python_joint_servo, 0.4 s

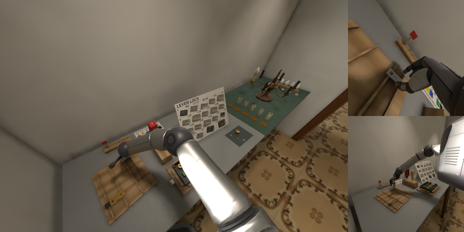R joints 95 -15 47 65 72 30 -107, 526 210 864, 0 0 -100, 85 52 0, 16, tips 13 20 104, 12 59 105, 5 37 62, -8 34 56. Torso joints 827. Base. Camera 133 -15 1506, 72 -13 -68, -17 -98 0
arm.servo_j([1.659, -0.258, 0.816, 1.131, 1.255, 0.530, -1.874])
arm.gripper.move(0.016)
arm.move_thumb(0.013, 0.020, 0.104)
arm.move_index(0.012, 0.059, 0.105)
arm.move_middle(0.005, 0.037, 0.062)
arm.move_ring(-0.008, 0.034, 0.056)
torso.move(0.827)
base.move(0.000, 0.000, 0.000)

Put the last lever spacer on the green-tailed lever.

arm.servo_j([1.633, -0.267, 0.807, 1.106, 1.253, 0.512, -1.894])
arm.gripper.move(0.008)
arm.move_thumb(0.013, 0.025, 0.104)
arm.move_index(0.012, 0.054, 0.105)
arm.move_ring(-0.008, 0.034, 0.055)
